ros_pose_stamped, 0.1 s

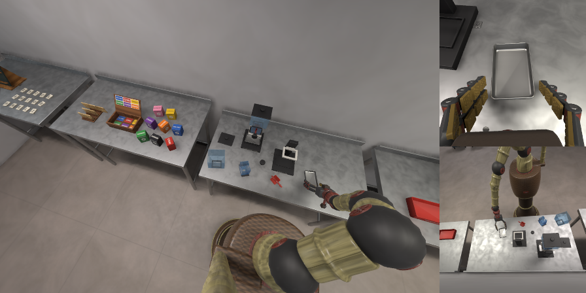R 553 -328 791, 60 11 -79, 17 -98 0, 96. Base. Camera 41 205 1928, 47 15 -87, 29 -96 0
pose: {position: {x: 0.5533, y: -0.3276, z: 0.7909}, orientation: {x: -0.943, y: -0.082, z: -0.323, w: 0.028}}
gripper: {position: 0.0957}
base: {forward: 0.0000, left: 0.0000, turn_left: 0.000}

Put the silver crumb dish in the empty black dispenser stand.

pose: {position: {x: 0.5536, y: -0.3275, z: 0.7909}, orientation: {x: -0.942, y: -0.083, z: -0.323, w: 0.027}}
gripper: {position: 0.0750}
base: {forward: 0.0001, left: 0.0002, turn_left: 0.000}
